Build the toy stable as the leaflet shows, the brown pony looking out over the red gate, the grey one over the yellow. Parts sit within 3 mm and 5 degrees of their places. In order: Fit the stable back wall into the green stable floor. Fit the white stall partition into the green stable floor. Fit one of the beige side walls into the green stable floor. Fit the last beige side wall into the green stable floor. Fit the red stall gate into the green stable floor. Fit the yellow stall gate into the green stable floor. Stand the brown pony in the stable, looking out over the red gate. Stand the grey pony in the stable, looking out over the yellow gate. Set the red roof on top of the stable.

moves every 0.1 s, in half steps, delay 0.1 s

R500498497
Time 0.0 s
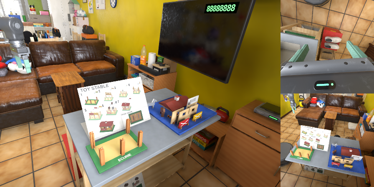C526 R341577460500600500420500560110e306482382

B500498500
B501492500
B501483500
R503500497 B501474500
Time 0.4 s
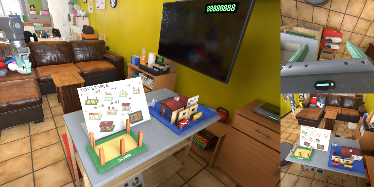C526 R342577459500600500420500560110e307482382

B502467500
B503460500
B503453499
B503446499
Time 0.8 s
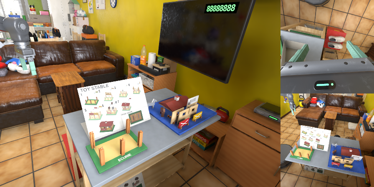C526 R355577451500600500420500560110e318482374

B504441500
B504436500
B504433500
B505431499
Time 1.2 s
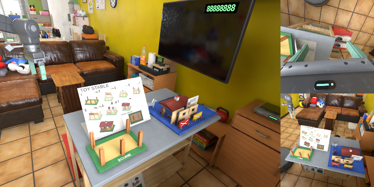C526 R377577436500600500420500560110e339482361

B505429499
B505428499
B504429500
B504431500
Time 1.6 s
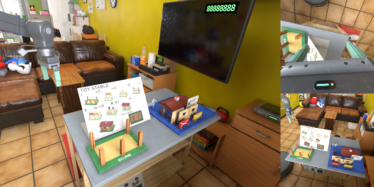C526 R403577419500600500420500560110e365482344

B504433500
B504437499
B504441499
B504446500
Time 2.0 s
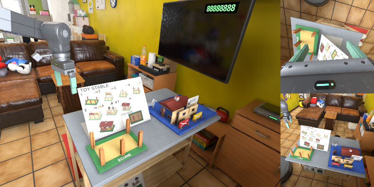C526 R427577403500600500420500561110e389482328

B503452500
B503460500
B502467500
B502475500
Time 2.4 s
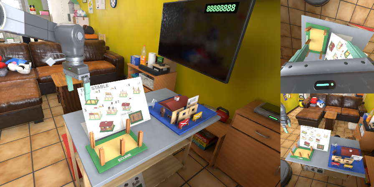C526 R443577392500600500420500561110e406482316

B501483500
B500491500
B500496501
B502495504
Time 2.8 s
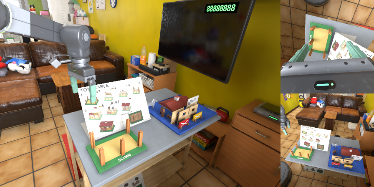C526 R449577389500600500420500561110e413482312

B504490508
B505485513
B506480517
B508475521
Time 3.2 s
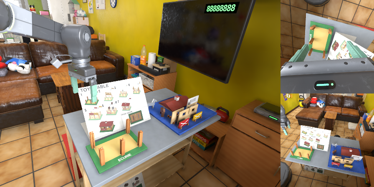C526 R450577389500600500419500558110e416482311

B510470525
B512465529
B514461533
B516457536
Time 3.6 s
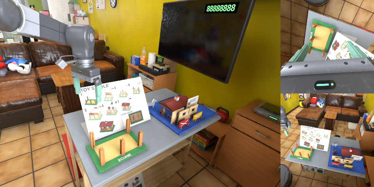C526 R454577388500600500414500552110e425482308

B517453539
B518449543
B519446546
B521443549
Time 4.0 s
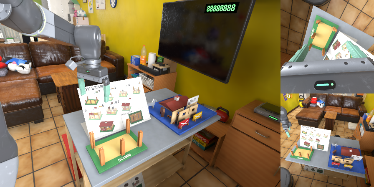C526 R461577388500600500409500541110e442482305

B522440551
B523438553
B524436555
B525433556
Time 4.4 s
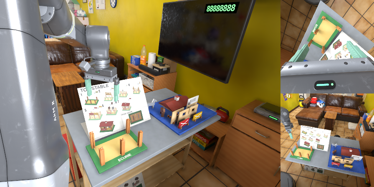C526 R469577389500600500404500526110e462482304

B526432558
B526431559
B526430560
B526429560
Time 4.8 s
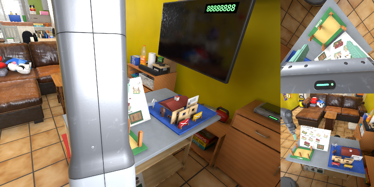C526 R478577392500600500400500509110e486482307

B527429560
B527430560
B526430559
B526431558
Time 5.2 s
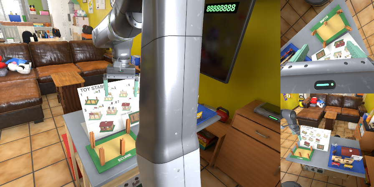C526 R487577396500600500400500491110e510482314

B525433557
B525435556
B524436555
B523438553
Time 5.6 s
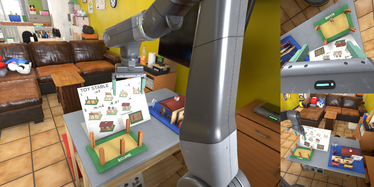C526 R494577402500600500403500474110e531482325

B521441550
B520444547
B519447545
B518451542
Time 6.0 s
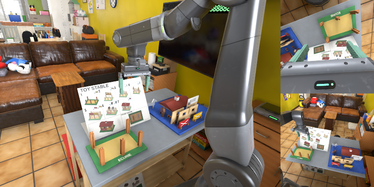C526 R500577407500600500408500460110e548482337

B516455538
B514459535
B513463531
B512467528
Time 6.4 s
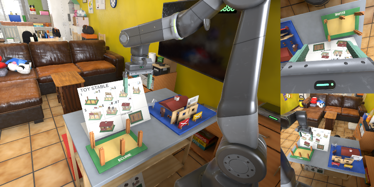C526 R504577412500600500413500450110e560482348

B510472524
B508476520
B506481515
B504487511
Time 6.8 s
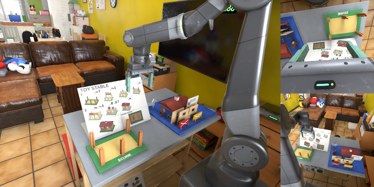C526 R505577416500600500417500444110e566482356

B502492507
hold
hold
hold
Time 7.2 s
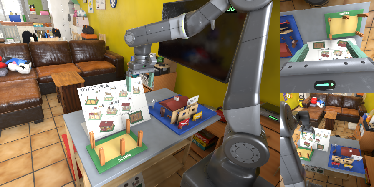C526 R506577416500600500418500443110e568482359

R518506508500508500500
R537514521500518500460
R555522532500528500460
R565526538500534500460
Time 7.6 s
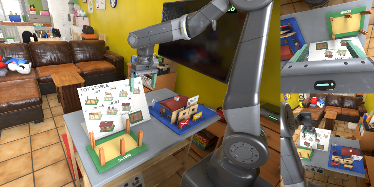C526 R511579419500600500413500451110e569482359

R571530542500538500500
R572530543500540500460
R575532543502540499460
R575534543502538499460
